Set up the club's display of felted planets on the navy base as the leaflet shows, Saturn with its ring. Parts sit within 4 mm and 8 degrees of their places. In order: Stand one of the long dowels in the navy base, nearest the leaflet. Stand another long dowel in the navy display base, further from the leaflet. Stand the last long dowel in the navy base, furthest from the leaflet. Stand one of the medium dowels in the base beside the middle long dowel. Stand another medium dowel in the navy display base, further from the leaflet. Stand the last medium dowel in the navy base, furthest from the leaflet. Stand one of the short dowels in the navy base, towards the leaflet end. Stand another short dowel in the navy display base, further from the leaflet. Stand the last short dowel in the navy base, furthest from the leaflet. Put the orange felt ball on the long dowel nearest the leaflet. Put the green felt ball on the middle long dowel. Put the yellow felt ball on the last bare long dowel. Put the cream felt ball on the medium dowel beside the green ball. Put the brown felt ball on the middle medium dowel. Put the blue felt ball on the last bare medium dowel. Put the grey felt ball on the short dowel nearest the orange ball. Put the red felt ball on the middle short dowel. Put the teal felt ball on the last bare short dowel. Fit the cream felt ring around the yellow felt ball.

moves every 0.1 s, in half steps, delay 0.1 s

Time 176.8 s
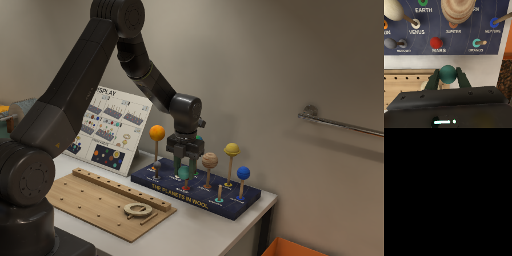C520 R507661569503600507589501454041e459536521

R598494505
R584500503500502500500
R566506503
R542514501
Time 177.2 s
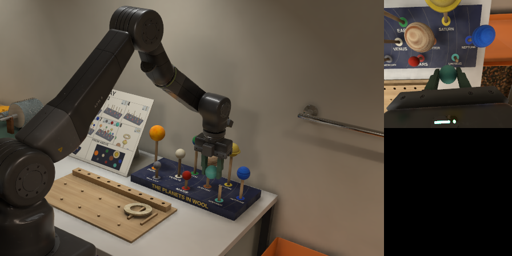C520 R528660570503600507588500453041e470543521

R524516500
R508510500
hold
R498498500
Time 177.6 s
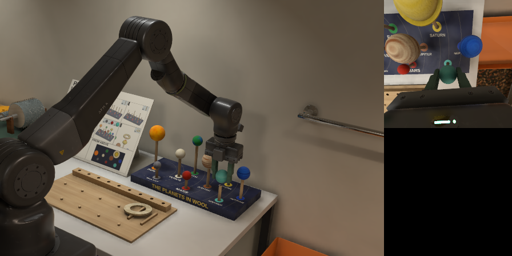C520 R535663571503600507588501453041e474548522

hold
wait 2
R496498498
hold
R496498500
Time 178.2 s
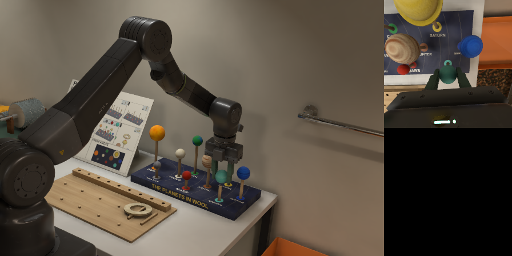C520 R535663571504600507588500453041e474548522

hold
hold
hold
R498506498
R498516498
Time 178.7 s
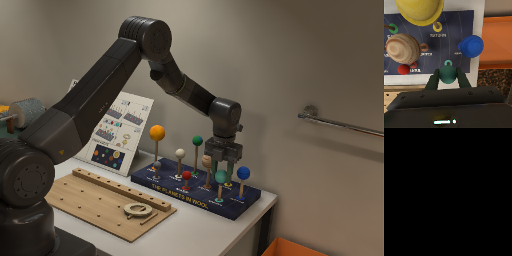C520 R535664571504600507588500453041e474548522

R498522498
R498522498
R498524498
R500526500
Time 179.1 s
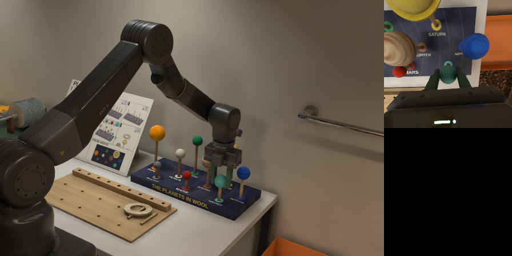C520 R534669571504600507588500453041e475551524

R500520500502500498500
R498512498
hold
hold
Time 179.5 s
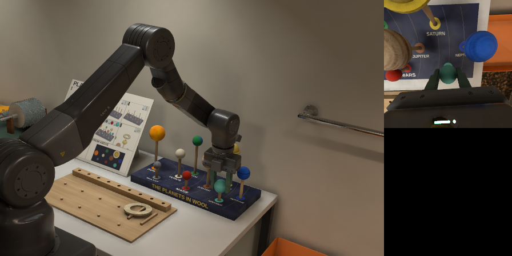C520 R535672571504600508588500453041e476552524

hold
R498498500500500500515
hold
hold
hold
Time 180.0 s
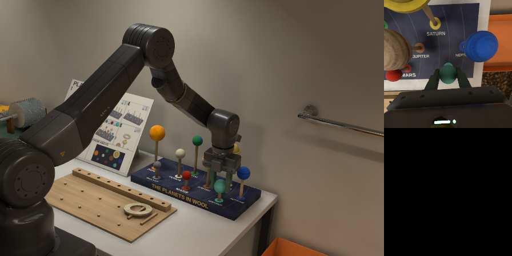C520 R535672571504600508588500453041e476552525

hold
hold
R498492498
R498478498
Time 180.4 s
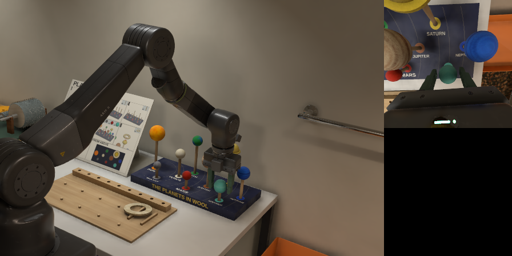C520 R535672571504600508588500453056e476552525

R498458498
R498436498
R474436492498496500540
R432460481496488500540
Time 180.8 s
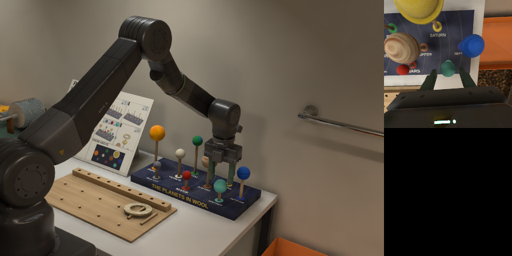C520 R534662571504600508588500453056e474548522

R400488473496480500540
R390508470494474502532
R390518470492468502500
R392522470492464502500
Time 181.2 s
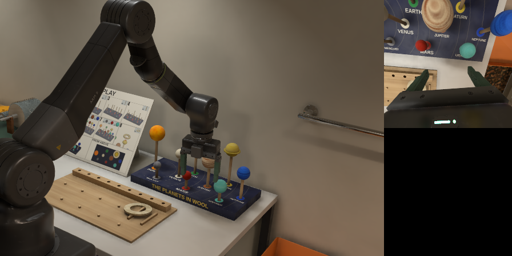C520 R514661565503600505594499467097e464537519

R392520470492464504500
R392520468492466504500
R392522468494468504500
R394524470494470504500
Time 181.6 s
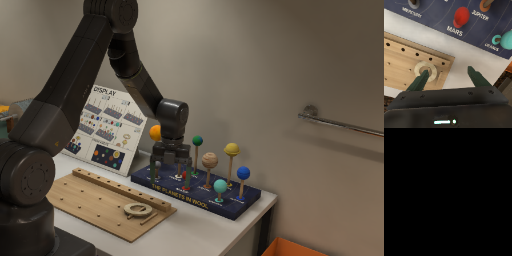C520 R491666559500600500600500493097e453532520

R408528473494476504500
R426534477496484502500
R448534485
R472530490500498502500
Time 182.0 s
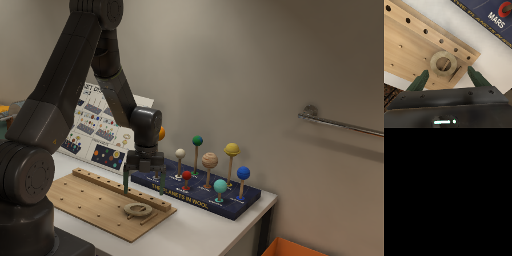C520 R472673553499600496600501508097e444532524

R488522494
hold
hold
hold
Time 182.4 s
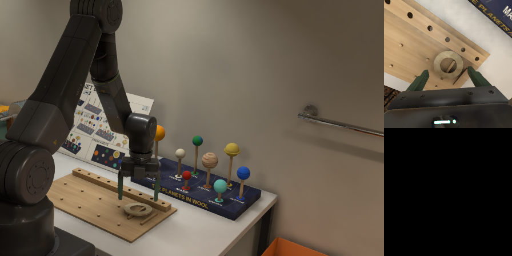C520 R470676553498600496600502509097e444534526

hold
hold
R502500500
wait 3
R500510496
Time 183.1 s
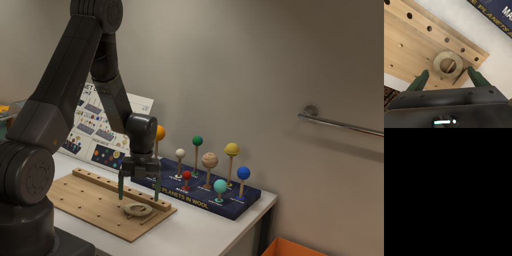C520 R471676553498600496600502509097e444534526

R500522496
R498534498
R498538500
R500532498
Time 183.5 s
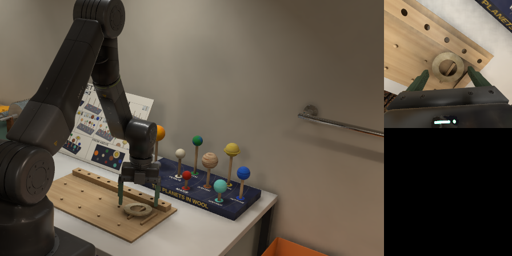C520 R471683553498600496600502509097e445539531

R500520498
R500508498
hold
hold
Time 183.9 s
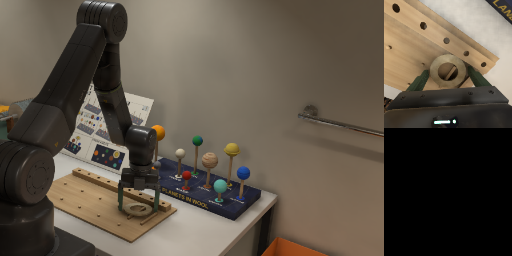C520 R471686553498600496600502509097e446541532

R500498498502500500480
hold
hold
hold
hold
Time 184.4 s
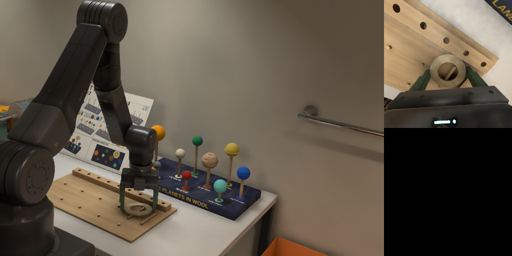C520 R471686553498600497600502509085e446541532

hold
hold
R498500498500500500490
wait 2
R500486498
R502474500
R510458506
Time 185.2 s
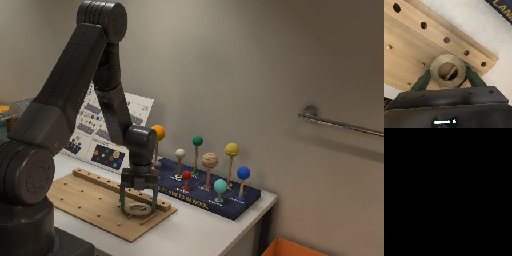C520 R471685552498600497600502509085e446540532

R522446514500502500500
R540436525500508500500
R557432535502514500500
R567432541502518498500
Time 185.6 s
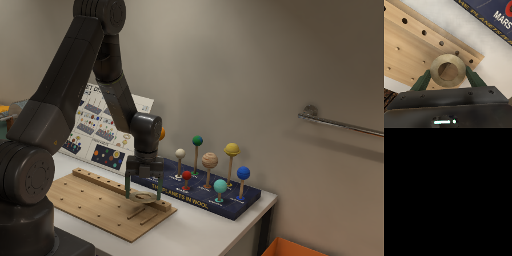C520 R477673557498600497600502505085e447533524

R569434541504522498500
R571434545504524498500
R571434545504526500500
R573438545504528498500
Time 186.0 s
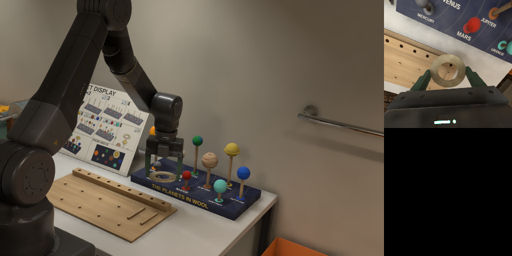C520 R492658566499600500599501488085e451531520

R573440545506528498500
R573442547506528498500
R575442547504528498500
R579446549504526496500
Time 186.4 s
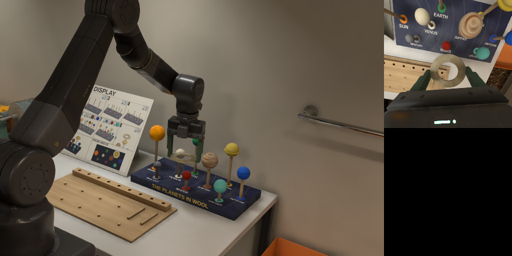C520 R507646577500600503595501468085e457534520

R581452551504526496500
R583458551504524496500
R583466553504522496500
R583478551504520498500
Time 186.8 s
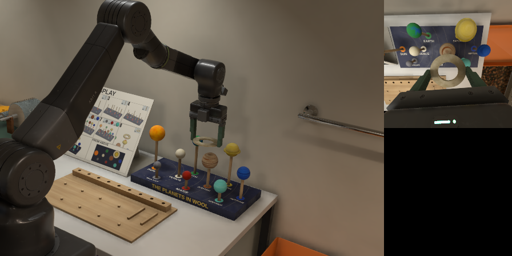C520 R523637586503600505588500453085e462540523

R579492549504516498500
R567506541
R550516533502504498500
R530520520
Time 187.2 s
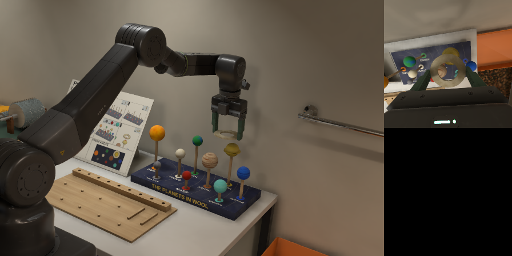C520 R541636598504600507582500443085e473559531

R514520510
R502512502
hold
hold
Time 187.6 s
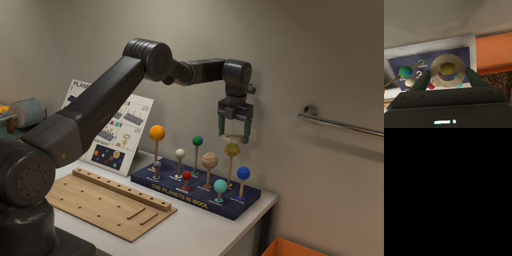C520 R544639600505600507582500442085e475563533

hold
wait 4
R498508498
R498518498
R498522498
